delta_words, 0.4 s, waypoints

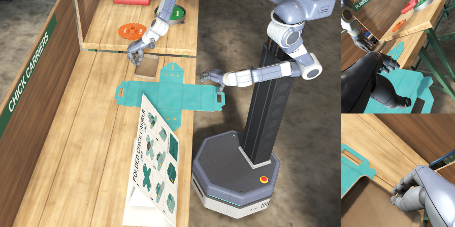R -136 1266 1644, 0 100 0, -100 0 5, 0, tips 15 37 125, 22 50 126, 4 50 124, -12 49 122, -27 49 109. L 237 1288 1514, -22 95 23, 65 32 -69, 76, tips 15 -2 125, 21 -92 127, 4 -95 126, -13 -94 121, -28 -97 106. Base. Camera 2199, 2 70 71, 100 -3 0

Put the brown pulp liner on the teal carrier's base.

R right 37 near 48 tipaway 0 open 1t501513496i499492497m500498499r500499500l499500500 L right 12 up 13 near 67 tipaway 11 cw 2 tipleft 12 close 27t500486500i500511499m500519500r500519500l500510503 B500500500
